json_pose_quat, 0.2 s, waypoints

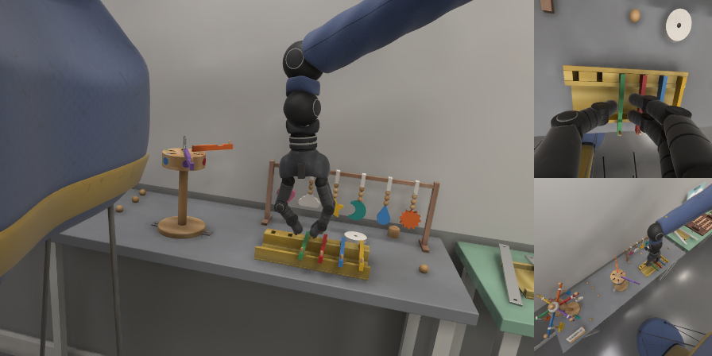R 627 -312 76, 0 -15 -99, 0 -99 15, 16, tips 0 -20 176, 15 18 178, -15 19 178. Base. Camera -210 -390 404, 94 20 -26, 23 -97 9
{"arm": {"position": [0.627, -0.312, 0.076], "rotation": [0.075, 0.997, 0.001, 0.001], "gripper": 0.016, "thumb": [0.000, -0.020, 0.176], "index": [0.015, 0.018, 0.178], "middle": [-0.015, 0.019, 0.178]}, "base": [0.000, 0.000, 0.000]}

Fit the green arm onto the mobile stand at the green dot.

{"arm": {"position": [0.628, -0.311, 0.071], "index": [0.015, 0.019, 0.178]}}
